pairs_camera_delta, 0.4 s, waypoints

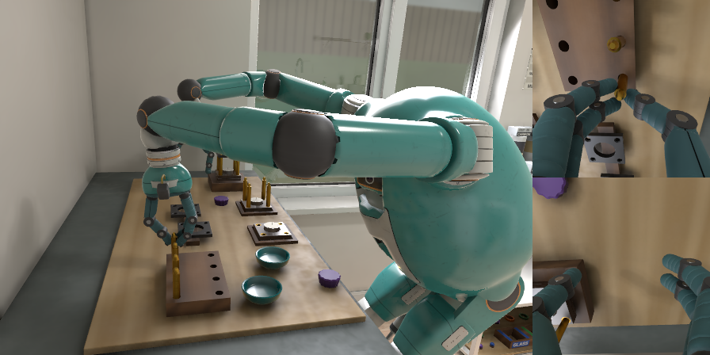R -231 -24 1177, -4 96 28, -97 3 -24, 86, tips 0 -52 146, 12 51 147, -12 51 147. L -180 115 749, 5 96 29, -99 8 -9, 4, tips 0 11 146, 12 -12 147, -12 -7 147. Base. Camera 407, 5 -96 -28

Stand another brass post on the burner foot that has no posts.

R: position x=+0 y=+0 z=+0 grip=-1 thumb thumb_x=+0 thumb_y=+1 thumb_z=+0 index index_x=+0 index_y=+0 index_z=+0 middle middle_x=+0 middle_y=+0 middle_z=+0 | L: position x=+0 y=-2 z=-1 rotation rx=+0.5 ry=+0.1 rz=-0.2 grip=-4 thumb thumb_x=+0 thumb_y=-7 thumb_z=-3 index index_x=+0 index_y=+6 index_z=-3 middle middle_x=+0 middle_y=+4 middle_z=-3 | base forward=+0 left=+0 turn_left=+0.0
